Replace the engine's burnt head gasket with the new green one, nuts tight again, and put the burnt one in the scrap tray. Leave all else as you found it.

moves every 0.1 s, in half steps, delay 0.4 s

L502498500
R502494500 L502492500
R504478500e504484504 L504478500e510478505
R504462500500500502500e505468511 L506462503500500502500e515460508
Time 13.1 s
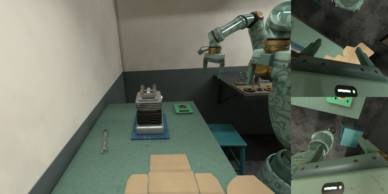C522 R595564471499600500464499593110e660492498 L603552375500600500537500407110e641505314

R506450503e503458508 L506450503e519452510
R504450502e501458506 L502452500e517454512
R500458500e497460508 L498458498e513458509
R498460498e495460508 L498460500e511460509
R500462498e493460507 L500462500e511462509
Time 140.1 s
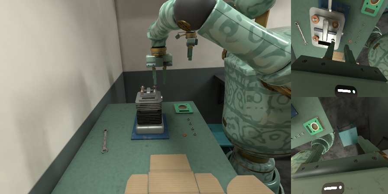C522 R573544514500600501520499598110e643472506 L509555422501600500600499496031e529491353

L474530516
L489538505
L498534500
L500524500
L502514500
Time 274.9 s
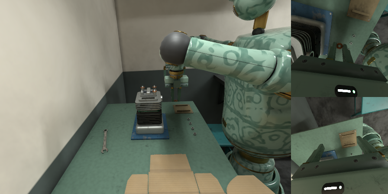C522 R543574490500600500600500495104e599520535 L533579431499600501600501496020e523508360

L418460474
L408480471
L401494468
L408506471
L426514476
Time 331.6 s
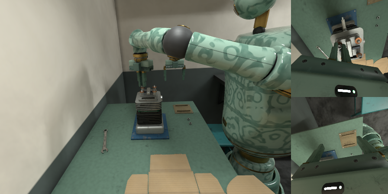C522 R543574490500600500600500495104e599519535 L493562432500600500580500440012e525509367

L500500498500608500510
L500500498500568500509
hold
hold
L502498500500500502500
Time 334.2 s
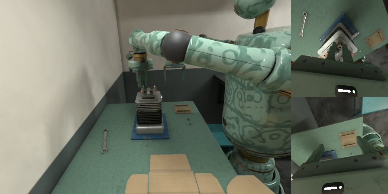C522 R543574490500600500600500495104e599519535 L493563432500600500573500568021e524512367

L502500500
hold
L502500500500500500479
hold
L500498498
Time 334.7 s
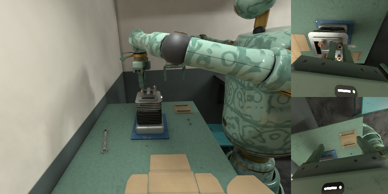C522 R543574490500600500600500495104e599519535 L493563432500600500524500597021e524513367

hold
hold
hold
hold
L500498500500548502500
L500498500500596502500
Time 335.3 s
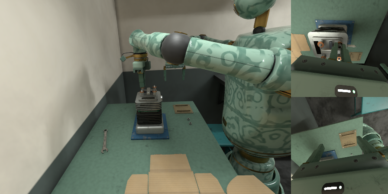C522 R543574490500600500600500495104e599519535 L493563432500600500524500597012e524513367

L500498500502612500500
L500498500502614500500
L500498500502614500500
L500498500502614500500
L500498500502614500500
L502498500502614500500
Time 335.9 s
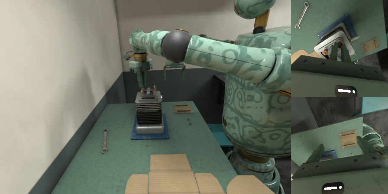C522 R543574490500600500600500495104e599519535 L493563432500600500580500560012e524511367

L502498500500614500500e502500496
L502498500500614500500
L502498500500614500500
L502498500502614500500
L502498498502614500500
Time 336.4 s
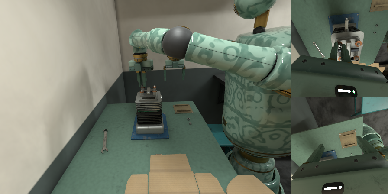C522 R543574490500600500600500495104e599519535 L493563432500600500590500456012e525509367

L502498498500606500500
L502498498500566500500
L502498498500524500500
L502498498500506500500
hold
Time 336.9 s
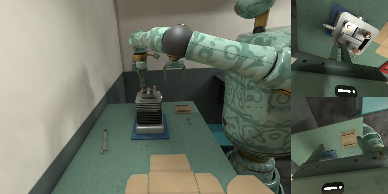C522 R543574490500600500600500495104e599519535 L493563432500600501504501400012e525508367

hold
L502498498500502500510
L502498498500502500508
hold
L500500500
hold
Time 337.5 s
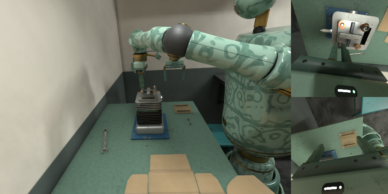C522 R543574490500600500600500495104e599519535 L493563432500600500485500401013e525508367

hold
L502494498
L502488498
L500478500
L500466500
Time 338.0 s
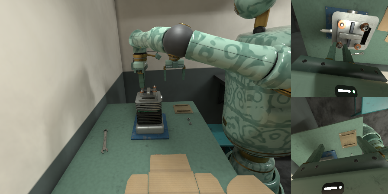C522 R543574490500600500600500495104e599519535 L493563432500600500484500401021e525508367

L512464497500490500500
L531470495500476500500
L553482489500458500500
L578498484498436500500
L594510483498420500500
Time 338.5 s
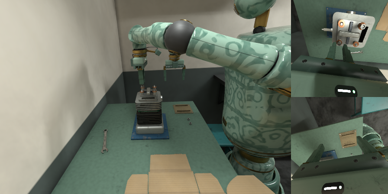C522 R543574490500600500600500495104e599519535 L494556432500600500487500401021e526504367

L600520482500414500500e484516462
L594536481500412498503e481530468
L582554484500412498500e483538484
L574570487500412498500e482550494
L568582487500412498500e482562498
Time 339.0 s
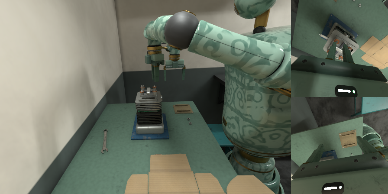C522 R543574490500600500600500495104e599519535 L515557429499600500547500412021e524502357

L563586488500412500500e485570507
L561588490500412500500
L559588490500412498500
L560588488500412498500
L556584488498416500500
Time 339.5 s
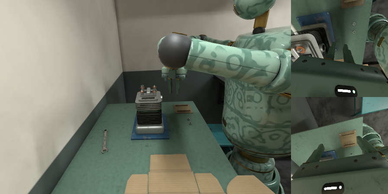C522 R543574490500600500600500495104e599519535 L534574426499600500595501468024e520513355

L551578491500424500500
L539562494500442500500
L522540496500468500500
L508520497500486500500
L504506498
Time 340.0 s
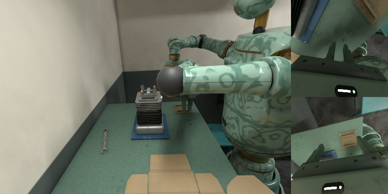C522 R543574490500600500600500495104e599519535 L549598423500600500588500547024e519534358

hold
hold
hold
hold
hold
L498506500
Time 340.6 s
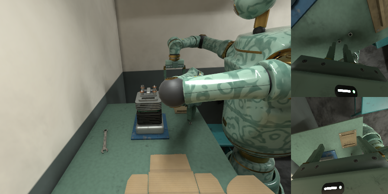C522 R543574490500600500600500495104e599519535 L554606423500600500575500566024e520544359

L498514500
L500522500500498500500
L500528498
L500528498
L500524500
L500516500
L500510500
